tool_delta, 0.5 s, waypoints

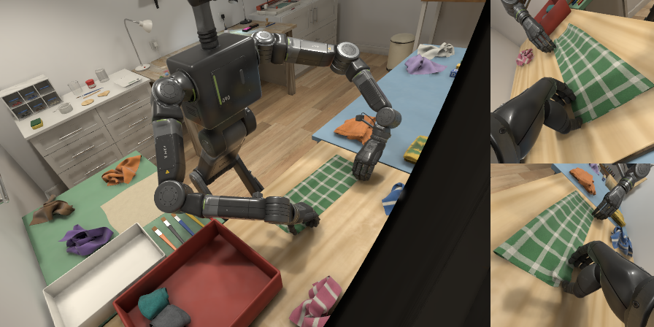R 50 803 591, 0 100 0, 72 0 69, 39, tips 15 19 124, 21 73 125, 4 74 125, -13 75 122, -27 77 110. L 323 803 816, 0 100 0, 77 0 64, 39, tips 15 -19 124, 21 -73 125, 4 -74 125, -12 -75 121, -28 -77 109. Base. Camera 1619, -11 64 76, 99 17 0

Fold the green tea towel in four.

R500503506497500501463t502526494i499485497m500491498r500490500l500490500 L501497506504500501465t502474494i499514497m500509498r500508500l500509500 B500500500
